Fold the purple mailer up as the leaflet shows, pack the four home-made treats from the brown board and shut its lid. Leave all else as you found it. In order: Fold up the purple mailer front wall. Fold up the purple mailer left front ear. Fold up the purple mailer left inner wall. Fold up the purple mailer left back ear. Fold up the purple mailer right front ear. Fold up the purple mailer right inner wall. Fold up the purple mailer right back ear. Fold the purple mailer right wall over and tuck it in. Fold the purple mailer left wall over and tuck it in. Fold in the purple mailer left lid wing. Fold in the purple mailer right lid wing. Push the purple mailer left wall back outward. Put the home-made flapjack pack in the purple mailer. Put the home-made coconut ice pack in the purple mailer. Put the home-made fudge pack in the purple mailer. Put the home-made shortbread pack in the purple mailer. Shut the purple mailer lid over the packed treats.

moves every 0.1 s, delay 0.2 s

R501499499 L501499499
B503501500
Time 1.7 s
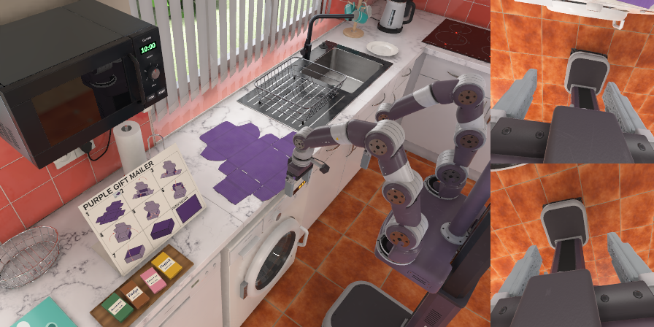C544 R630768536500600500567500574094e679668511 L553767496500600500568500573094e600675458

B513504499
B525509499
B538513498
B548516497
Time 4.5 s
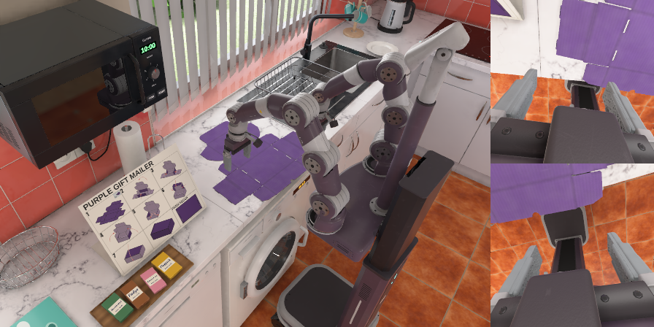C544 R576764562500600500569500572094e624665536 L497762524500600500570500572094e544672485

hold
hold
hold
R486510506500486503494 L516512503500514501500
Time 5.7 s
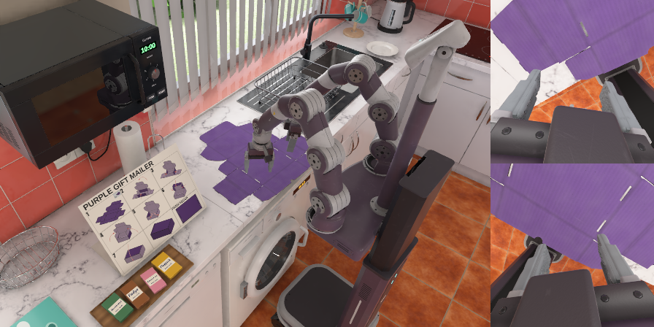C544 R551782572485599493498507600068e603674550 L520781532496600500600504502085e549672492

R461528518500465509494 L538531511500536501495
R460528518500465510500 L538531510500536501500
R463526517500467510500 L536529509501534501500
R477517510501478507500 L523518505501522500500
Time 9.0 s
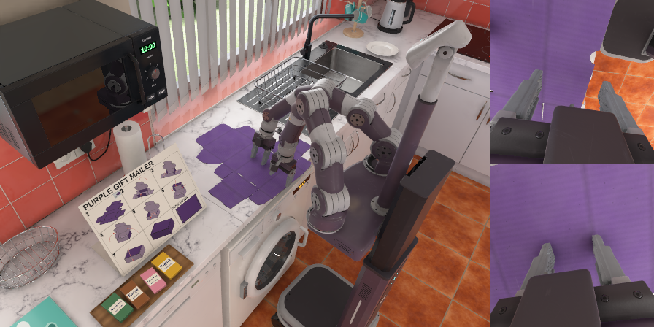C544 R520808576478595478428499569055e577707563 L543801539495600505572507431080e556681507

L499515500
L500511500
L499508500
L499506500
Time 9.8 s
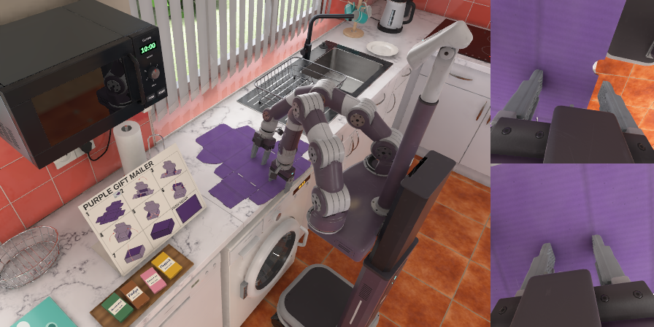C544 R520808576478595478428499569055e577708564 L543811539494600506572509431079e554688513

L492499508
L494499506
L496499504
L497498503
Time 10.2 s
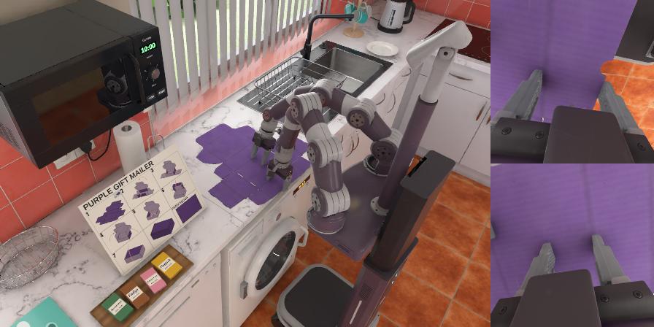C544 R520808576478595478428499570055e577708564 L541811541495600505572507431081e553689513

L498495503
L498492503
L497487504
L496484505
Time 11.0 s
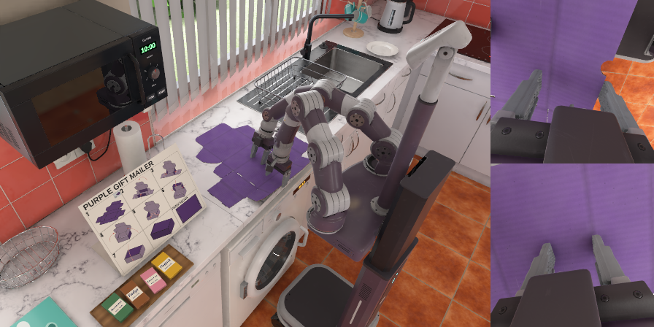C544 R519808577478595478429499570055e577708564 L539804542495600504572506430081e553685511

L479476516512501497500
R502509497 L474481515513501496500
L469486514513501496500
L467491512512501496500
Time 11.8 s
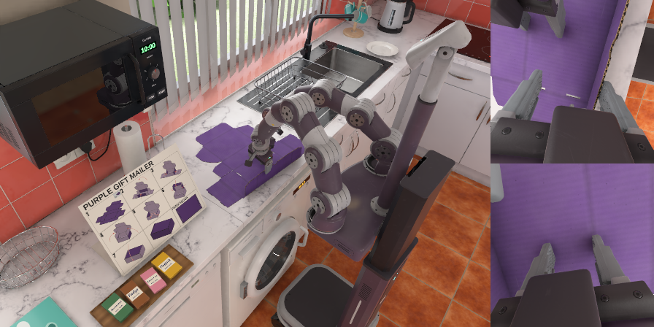C544 R519808577477595478429499570055e577708564 L520792552504595530571518432081e544681500

L482509506
hold
hold
hold
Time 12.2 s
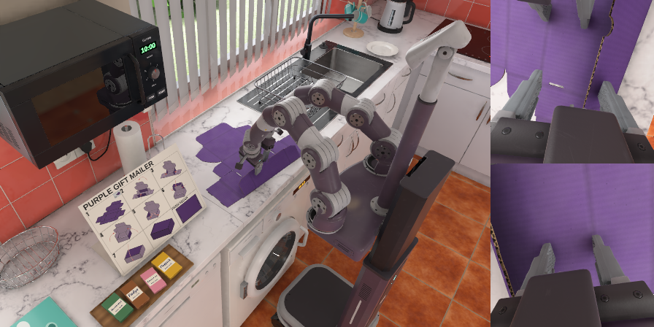C544 R519808577478595478429499570055e577708564 L511796554500594534570524433081e538687502

L500500482496496500500
L500500465492492498500
L498500460490490497500
L494501463490489497500
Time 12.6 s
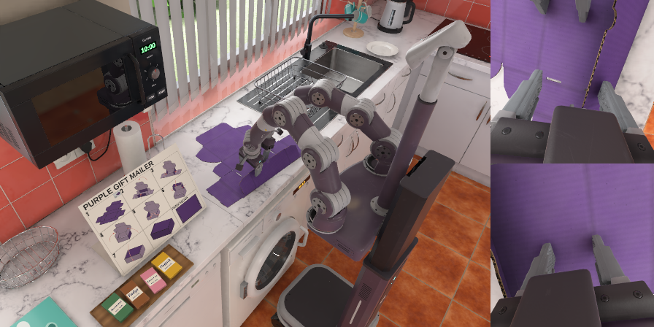C544 R519808577478595478429499570055e577708564 L511796550499595531573521435080e538686501

L488506468491487497500
L484512471494486497500
L481520474495485498500
L480525477496485498500
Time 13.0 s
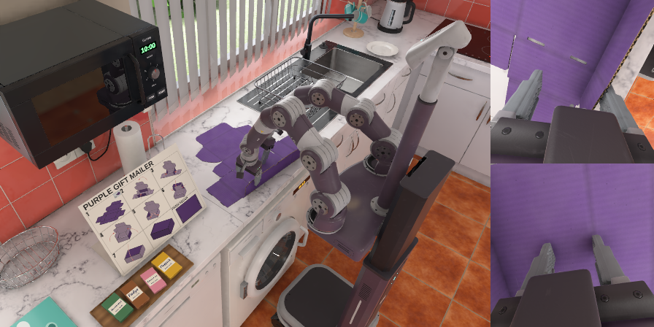C544 R519808577478595478429499570055e577708564 L508798535501598519584510446080e536683497

L481518488497484498500
L484507499498482498500
L487501507499481498500
L490501510500481497500
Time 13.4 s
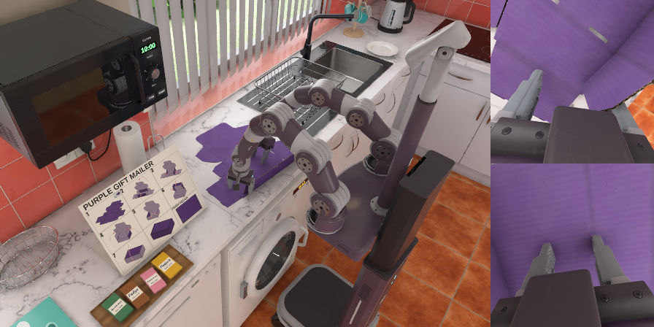C544 R519808577478595478429499570055e577708564 L500806528501599515594505466080e528689496

L492500511500481498500
L495500510500481498500
L500500511500481498500
L504501512500481497500
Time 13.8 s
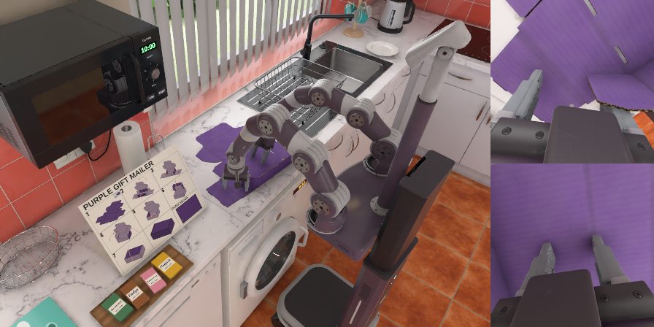C544 R519808577478595478429499570055e577708564 L496806532500599514600501493080e526691498

L508501512500481497500
L512501511500481497500
L516501508500481497500
L520500507500481497500
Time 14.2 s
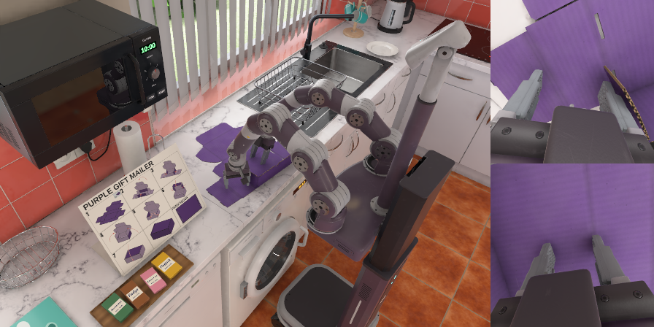C544 R519808577478595478429499570055e577708564 L498806536500599514598497520080e526692501

L520500504500481498500
L519501502500481497500
L519501500500481497500
L521501498500482497500
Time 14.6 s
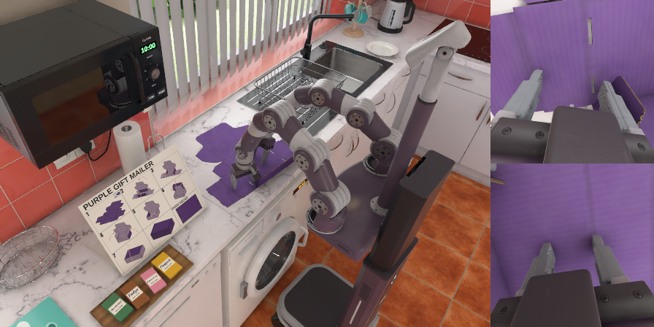C544 R519808577478595478429499570055e577708564 L505807539500599514588494547080e530691503

L524500495500485498500
L526500493500489498500
L518500495
L508500498500498499500
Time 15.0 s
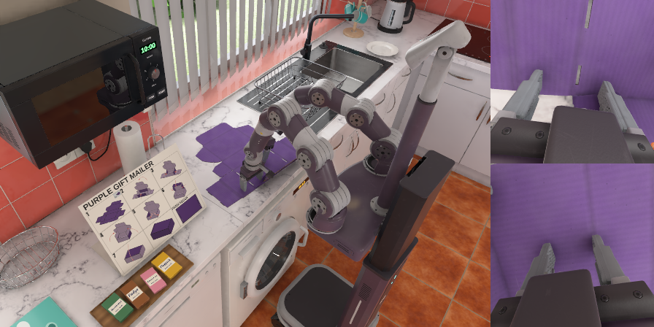C544 R519808577478595478429499570055e577708564 L514807538499599515574491567080e534689504

L502500499500500499500
hold
hold
L486495516498500499500
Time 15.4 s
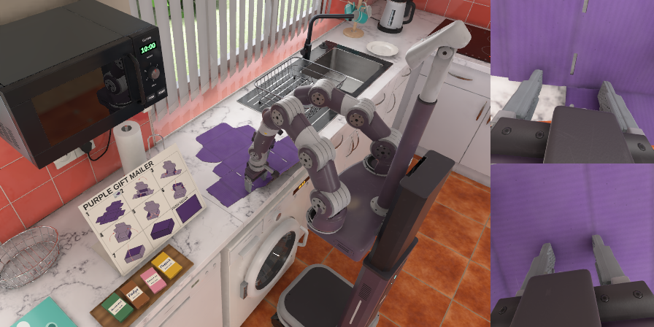C544 R519808577478595478429499570055e577708564 L517807537500599515572490569080e537688504

L471491530496500498500
L459490532496500499500
L456493521497500500500
L456496499
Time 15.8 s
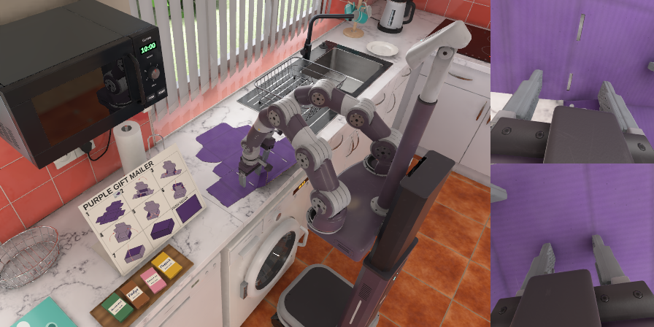C544 R519808577478595478429499570055e577708564 L509805545502599511572490569080e534690506

L458499477500500500500
L461501463500500500500
L465503459499500500500
L471506462497500499500
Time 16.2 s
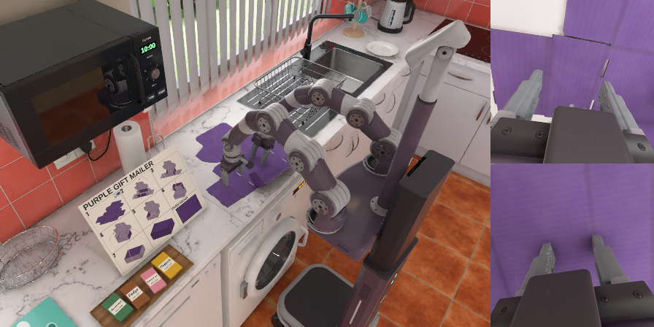C544 R519808577478595478429499570055e577708564 L491804541503599510572491569080e526695505

L477510469496500499500
L487512481496500500500
L496512493
L501511499
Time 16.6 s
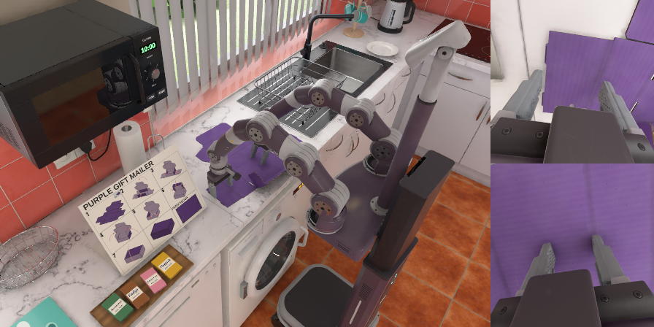C544 R519808577478595478429499570055e577708564 L480807527505600506571492570080e517698497

L501509500500500500500
hold
hold
R501508499 L505503504
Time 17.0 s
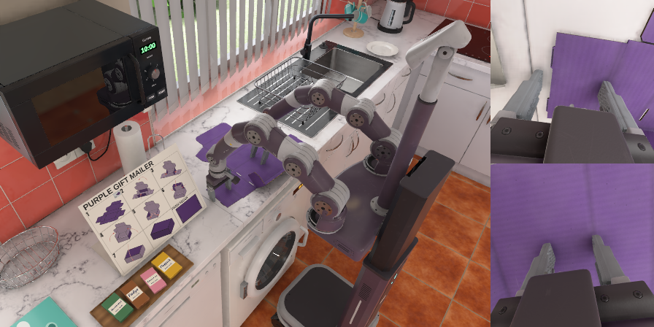C544 R519808577478595478429499570055e577708564 L480810526504600505571494570079e516700497

R500508500 L509501507
L510500508
L507500507
L504500505
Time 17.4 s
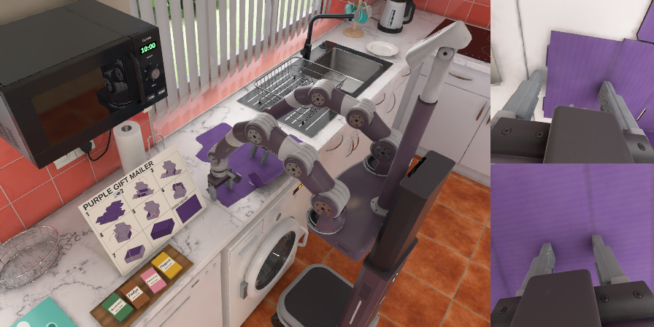C544 R519808577478595478429500570055e577708564 L482810527504600504571494570080e516700498

L503499504
L503496504
L503492504
L504488505
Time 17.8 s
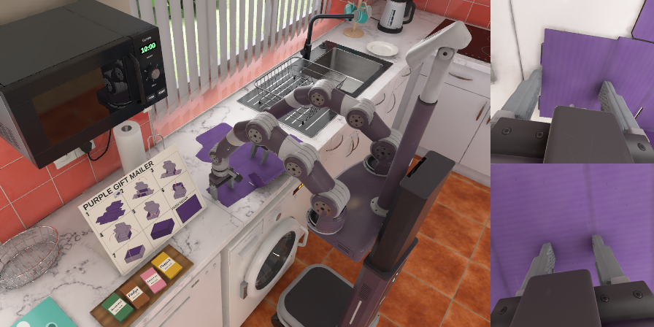C544 R519808577478595478429500570055e577708564 L483810528504600504571494570082e517700499

L504486505
L504490505
hold
hold
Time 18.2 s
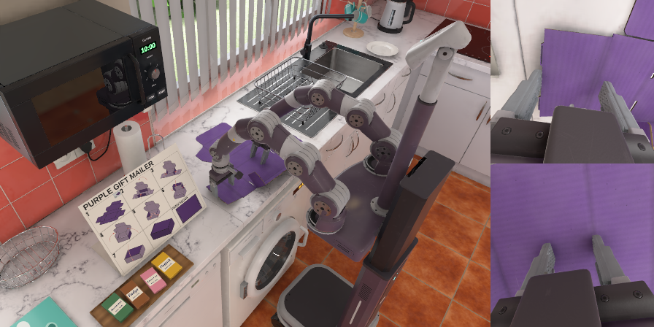C544 R519808577478595479428500570055e577708564 L483805528504600504571494570082e519697498

hold
L506489507503500501500
L511478511506500503500
R500508499 L515474514510499503500
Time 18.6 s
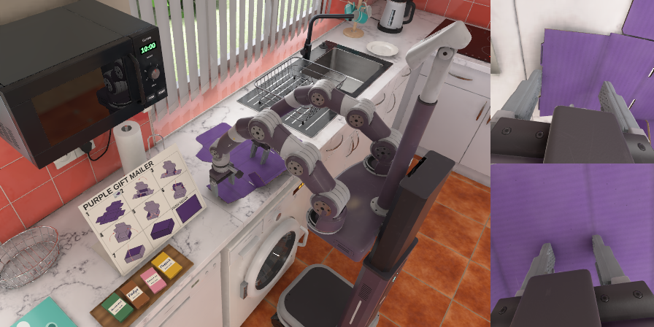C544 R519808577478595479428500570055e577708564 L483805528504600504571494570082e519697498

L518476516513499501500
L520480518516499497500
L521484519517498494500
L521490520516498490500
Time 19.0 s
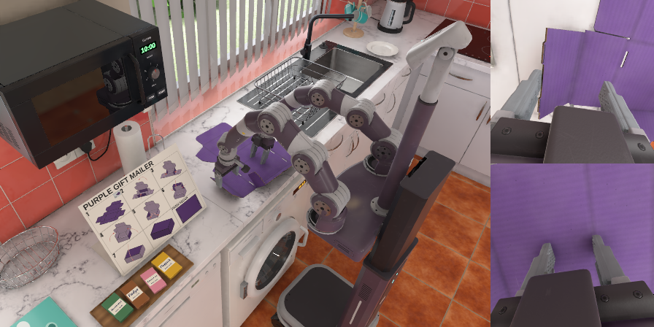C544 R519808577478595479428499570055e577708564 L488793533498598518571489569082e526687495

L522495521514499487500
Re499505501 L522503522512501486500e490507504
L521512522510501486500
L518522520507501489500
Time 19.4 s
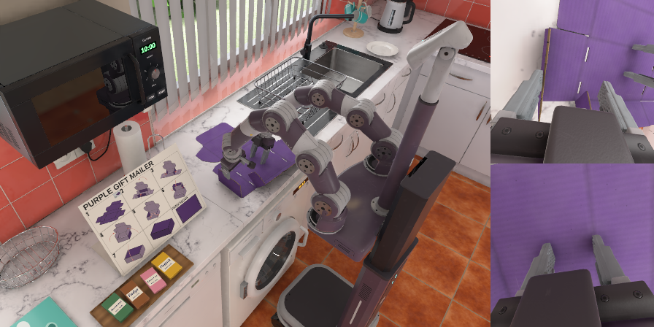C544 R519808577478595478428499570055e577709564 L496788541508592537568467566079e529683492

L515526517504501492500
L514524513502501495500
L512524510500501497500
L507516506
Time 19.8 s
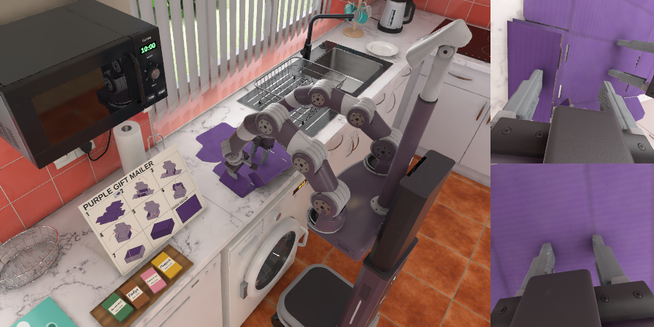C544 R519808577478595478428500570055e577708564 L503796548520588544563454562080e525689496

hold
L501501501
hold
L500499500500500500486
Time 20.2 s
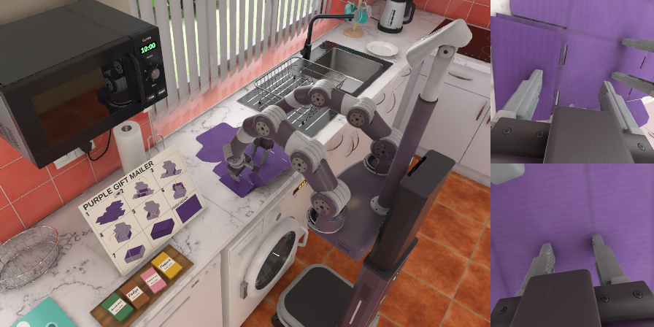C544 R519808577478595478428500570055e577708564 L505801550521588543563454562080e523694500

L493493494498500503500
L486487487495500506483
L480487483492500508500
L478491481491500509486
L477497480489500510500
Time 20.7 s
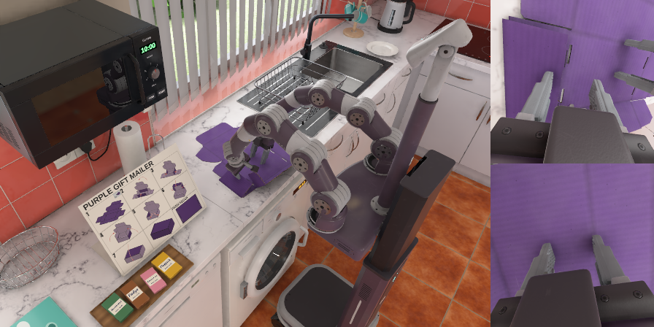C544 R519808577478595478428500570055e577708564 L502798548518590540565459564050e524691498

L477500479489500510486
L477503479489500510500
L478505481490500510500
L486504488493500507500
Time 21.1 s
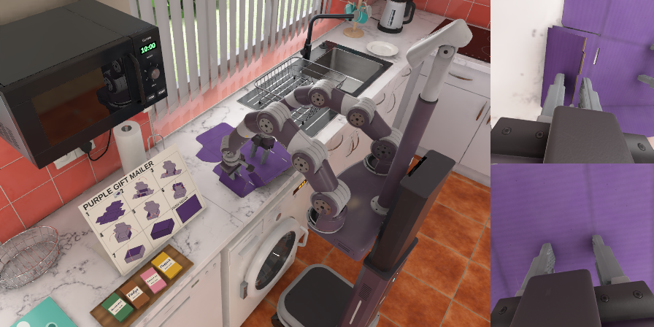C544 R519808577478595478428500570055e577708564 L494796539506596527569476568022e525688496

hold
L499500500
L500500500500500500478
L500500500
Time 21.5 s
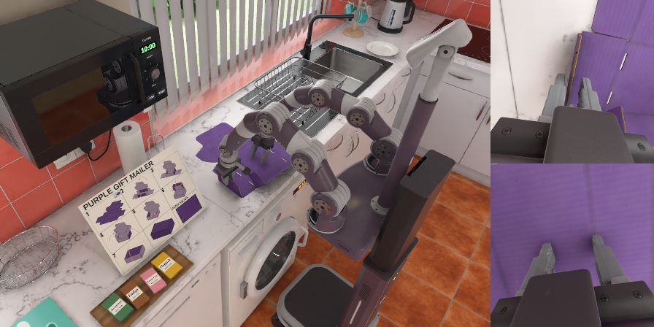C544 R519808577478595478428500570055e577708564 L488798534498598518571489570022e525688496

hold
hold
hold
hold
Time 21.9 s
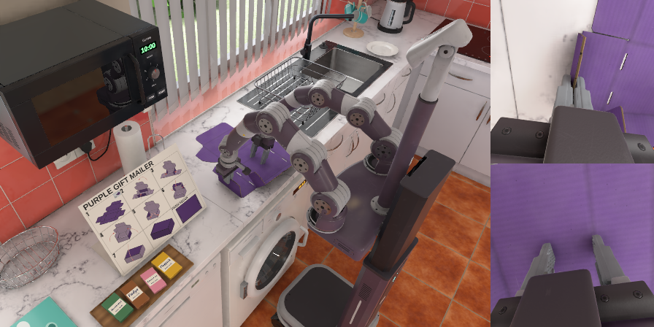C544 R519808577478595478428500570055e577708564 L488798534498598518571489570006e525688496

L500498501499500501500
L503492503495500505500
L505486505491500509500
L508482507489500512500
L509481509488500513500
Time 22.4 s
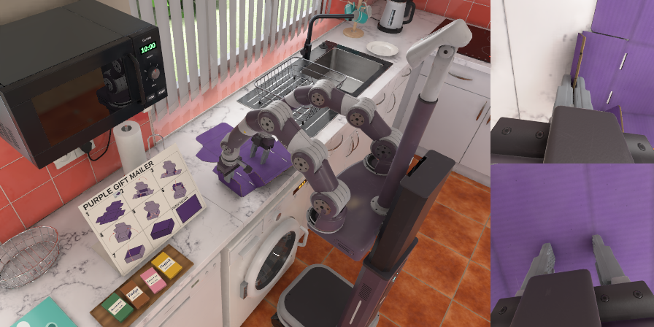C544 R519808577478595478428500570055e577708564 L489796534494599513571495570006e526687497

L511481510489500513500
L512480512489500512500
L513481513490500511500
L513484513491500510500
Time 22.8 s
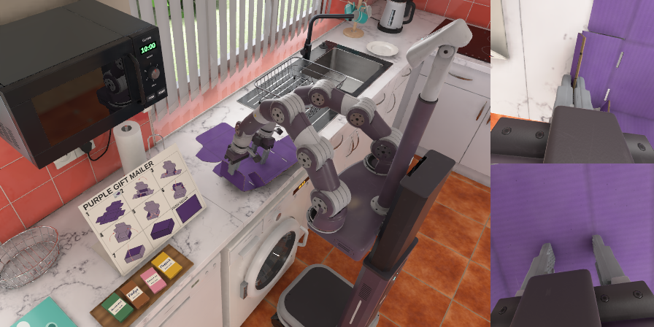C544 R519808577478595478428500570055e577708564 L493788538477597497570519568006e536683502

L509490509495500506500
hold
hold
L499500500500500500500
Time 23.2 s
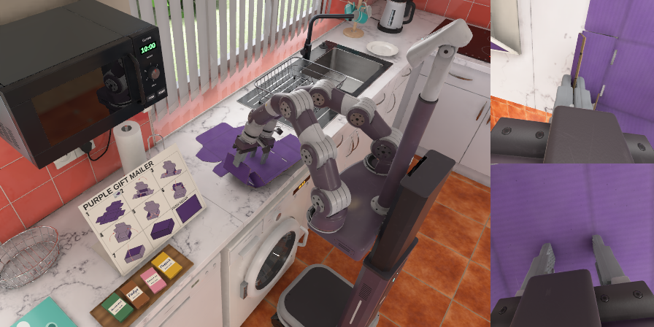C544 R519808577478595478428500570055e577708564 L497783542466593486567534566006e543683507

hold
L500500500500500500540
L500500500500500500540
L500500500500500500530
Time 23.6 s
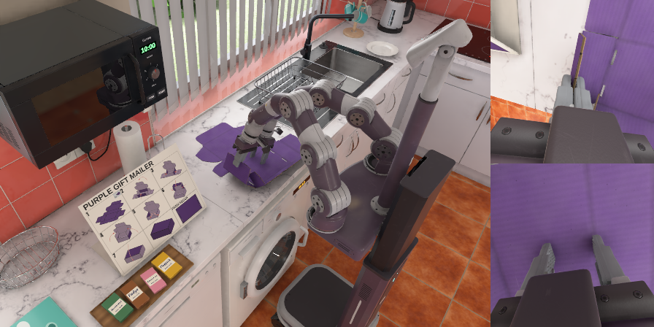C544 R519808577478595478428500570055e577708564 L497783542466593486567534566006e543683507

hold
hold
hold
L498499502501500499518
L492497509504500494500
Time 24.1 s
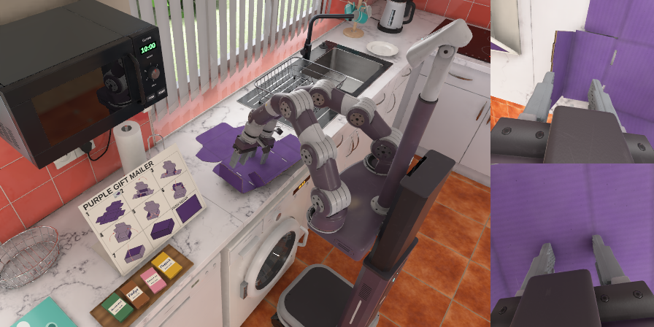C544 R519808577478595478428500570055e577708564 L497783542466593486567534566050e543683507

L485496518508500488512
L478498525510500485500
L475502529511500486500
L473511532512500488500
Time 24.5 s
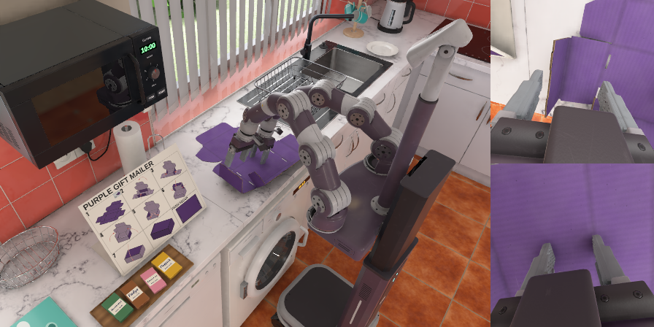C544 R519808577478595478428499570055e577708564 L494782546474596492570525567080e540684506

L473521533511500489500
L482535522506500490500
L494547509500500490500
L500547502498500492500
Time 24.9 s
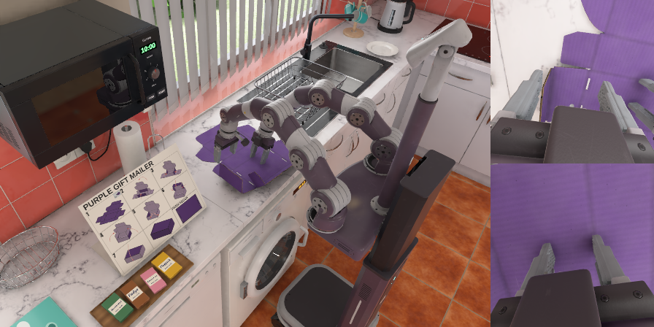C544 R519808577478595478428499570055e577708564 L482786558492599507572501570080e528695509

L501541500498500494500
L501529500
L501519500499500499500
L501512500
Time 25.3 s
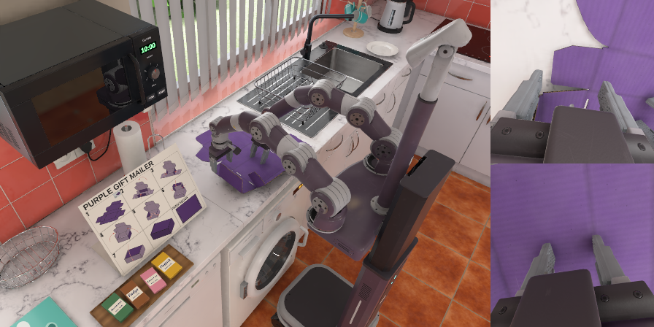C544 R519808577478595478428500570055e577708564 L481804560504600506571493570080e520712514

L500509500
L500505500
hold
hold
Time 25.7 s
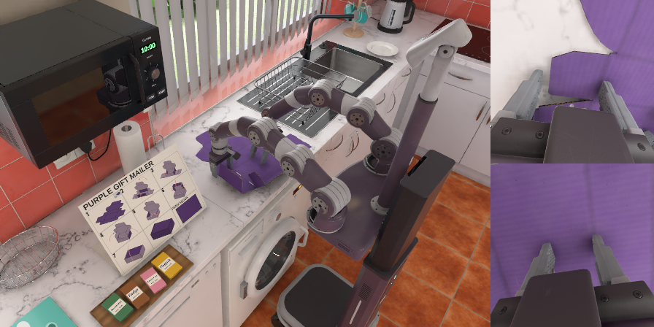C544 R519808577478595478428500570055e577708564 L481810560505600505571493570079e519717515

R500508499 L503502503
R499509500 L506500506
L508500507
L505499506
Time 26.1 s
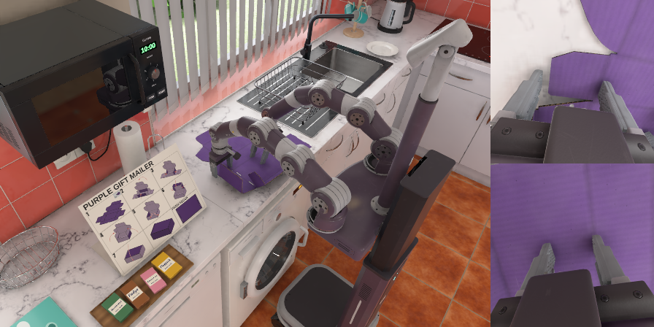C544 R519808577478595478428500570055e577708564 L481810561504600504571494570081e519717515

L503499504
hold
L503497503
L503493503501500499500
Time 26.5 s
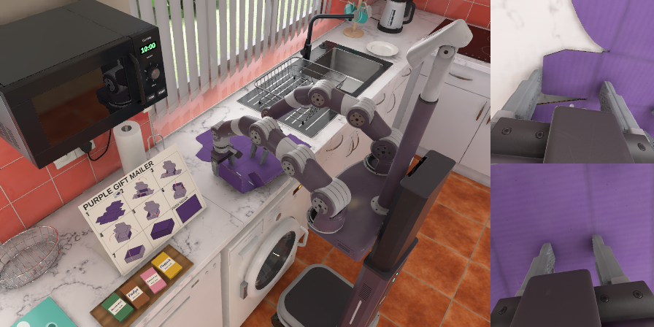C544 R519808577478595478428500570055e577709564 L483810562504600505571494570082e520717516

L504489504502500498500
L505486505503500498500
L507484506504500499500
L509483507505500500500
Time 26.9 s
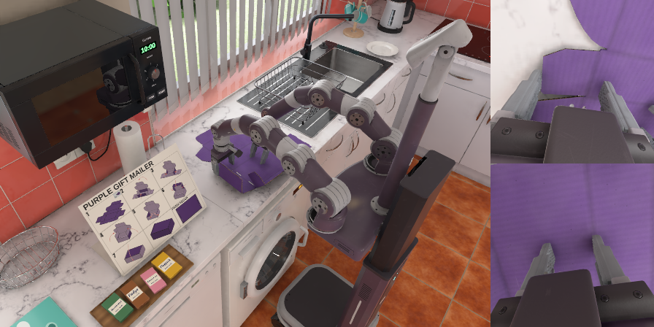C544 R519808577478595478428500570055e577709564 L483807562505600505572493570082e521715516

L512481510507500500500
L516480514509500501486
L520482517511500501500
L523489520512501500463
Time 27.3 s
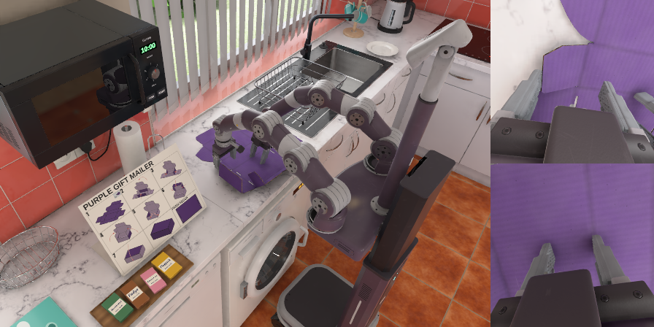C544 R518808577478595479429500570055e577709564 L485800564503599512572490569082e523708514

L524503520511501499500
L522517519510501497494
L519527517508501495500
L515532514505502494500
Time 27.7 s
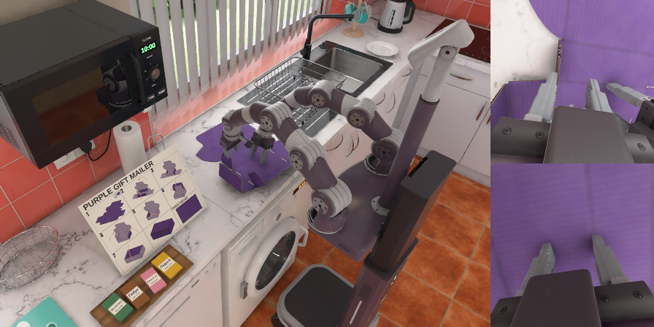C544 R518808577478595478428499570055e577709564 L493792571499596526573483566041e529698512

L511527513505502495500
L510523510504501496500
L507516505503500498500
hold
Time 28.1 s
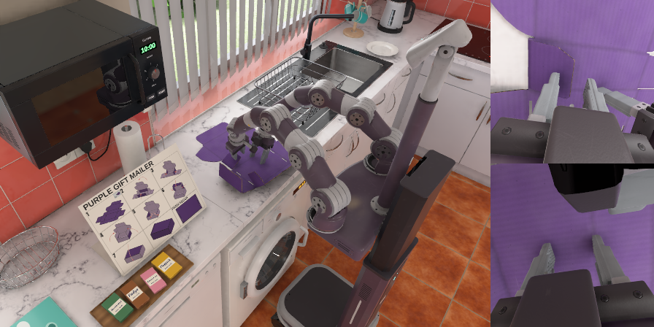C544 R518808577478595478428500570055e577709564 L499802578505594535573473562036e529704515

hold
hold
hold
R509488500
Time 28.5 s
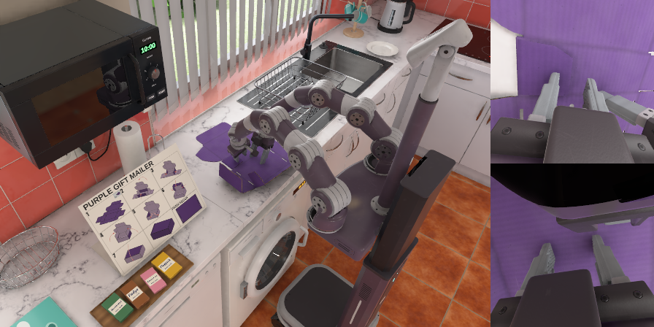C544 R518808577478595478428500570055e577709564 L501806579506593537573470562036e528706516

R518469502500500500504
R526459503501503500500 L500500500
R532464502501506498508 L504498497500500500510
R535474501502511497500 L513493487498500501500
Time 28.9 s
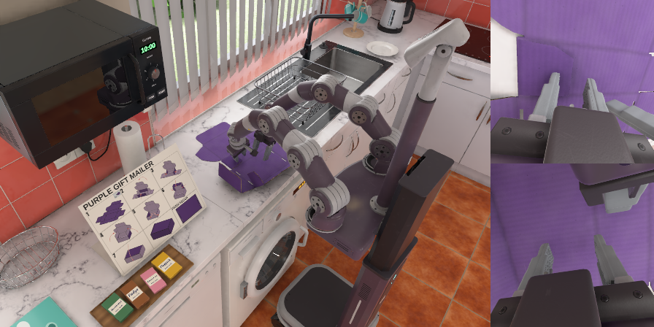C544 R523801579478595478429499570059e580703564 L500806579507593537573470562036e528706516

R536482502503515496508 L521490476494499503524
R537487501504517495500 L523492475489498506500
R539491500504518495505 L521497479486498508523
R542495500503517495500 L517503484484498509500
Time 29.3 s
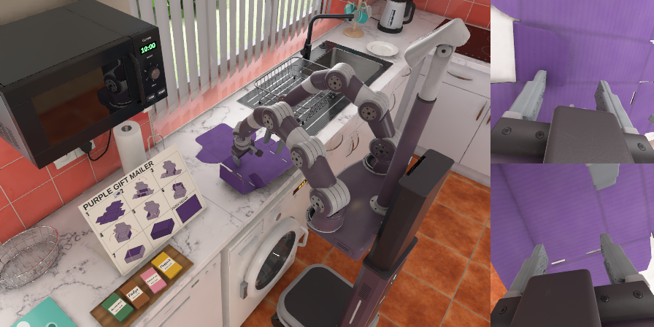C544 R536791580478597486442499582075e591689561 L506803573504595532573476564070e531700515

R546498499502516495500 L514506487484497508500
R551501497502514496500 L512512491489498505500
R554503495501513497500 L509516495495499502500
R554506494501513497500 L507516497498500500500
